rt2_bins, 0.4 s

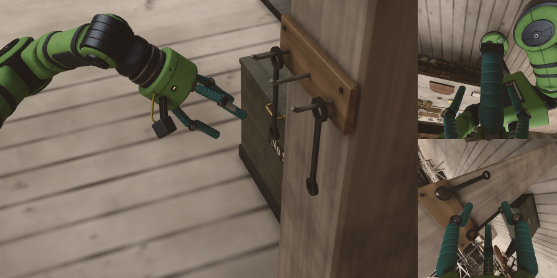R 398 -544 1332, 38 -64 -67, -57 40 -72, 60. L 348 -25 1429, 0 0 -100, 0 -100 0, 102. Camera -316 -883 1940, 68 36 -64, 43 -90 -4

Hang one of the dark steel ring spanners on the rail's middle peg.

0 171 132 110 86 127 167 104 128 128 128 128 128 128 0
